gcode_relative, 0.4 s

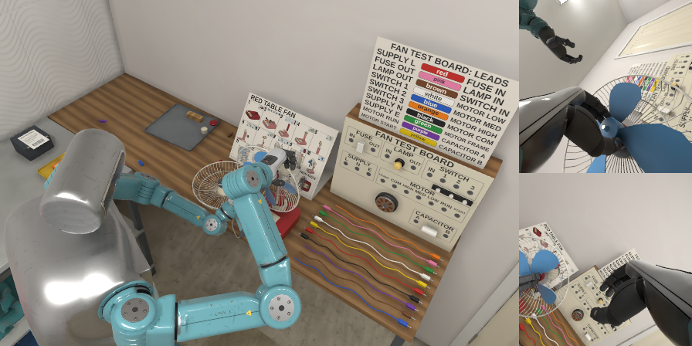R 549 -87 469, 53 1 -85, 76 45 47, 34, tips 15 23 125, 21 71 125, 4 71 126. L 605 71 268, 96 29 2, -11 41 -91, 36, tips 15 -17 124, 21 -67 125, 4 -69 125. Base. Camera 32 -704 1281, 40 58 -71, 83 -56 2

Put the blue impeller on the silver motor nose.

T1 G91 G1 X0.0 Y0.0 Z0.0 A0.0 B0.0 C0.0 S34.0
T2 G91 G1 X1.8 Y1.1 Z-0.6 A0.0 B0.0 C0.0 S41.9
T2 M100 (thumb) -0.7 24.0 4.3
T2 M100 (index) 0.2 -13.6 3.2
T2 M100 (middle) -0.6 -10.7 2.5
